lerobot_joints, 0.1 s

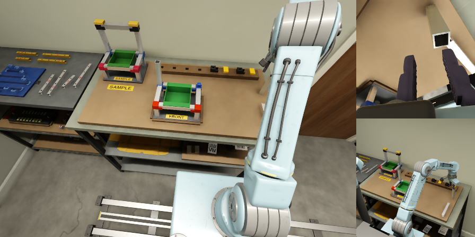R joints 0 40 -24 81 -3 73 -17, 625 -143 169, 0 0 -100, -51 -86 0, 31. Torso joints 534. Base. Camera 10 190 659, 54 6 -84, 10 -99 0
{"j1.pos": 0.1, "j2.pos": 40.3, "j3.pos": -23.6, "j4.pos": 81.4, "j5.pos": -2.9, "j6.pos": 72.7, "j7.pos": -16.8, "grip.pos": 43, "t1.pos": 534.2, "forward.pos": 0.0, "left.pos": 0.0, "turn_left.pos": 0.0}

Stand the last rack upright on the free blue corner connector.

{"j1.pos": -0.1, "j2.pos": 40.3, "j3.pos": -23.6, "j4.pos": 81.5, "j5.pos": -2.9, "j6.pos": 72.6, "j7.pos": -16.5, "grip.pos": 43, "t1.pos": 534.2, "forward.pos": 0.0, "left.pos": -25.0, "turn_left.pos": 0.0}
